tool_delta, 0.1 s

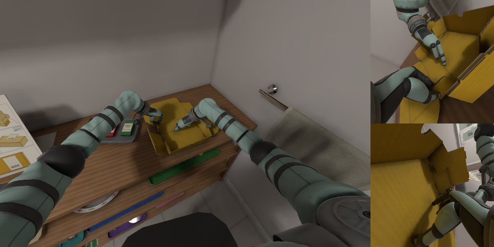R -16 547 469, -21 90 38, -90 -2 -44, 53, tips 13 -7 102, 13 80 106, 6 36 62. L -140 514 471, -9 100 5, -88 -6 -47, 0, tips 13 -33 104, 16 -43 105, 5 -44 105. Base. Head -13 43. Camera 1421, 1 74 68, 100 -2 0

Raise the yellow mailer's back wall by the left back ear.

R504499508500501500497t503501500i503496501m500500500 L507500492498495501500t502481492i500511494m499506497 B500500500
